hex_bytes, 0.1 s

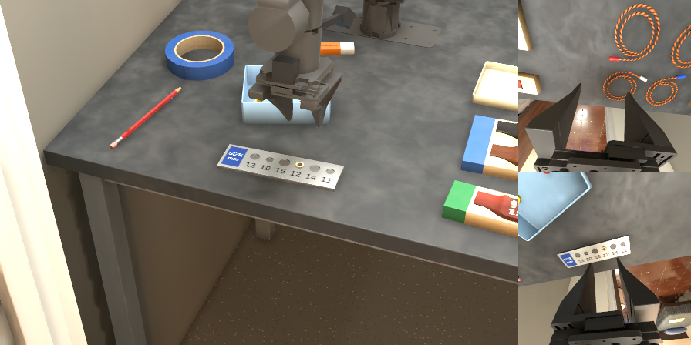R 39 692 936, -6 98 -17, 92 -2 -39, 40. L 612 649 753, 4 100 -1, 92 -4 -40, 75. Camera 774, -2 65 76, 100 3 0

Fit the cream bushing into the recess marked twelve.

8258007AF80080080076E800800800800800800000
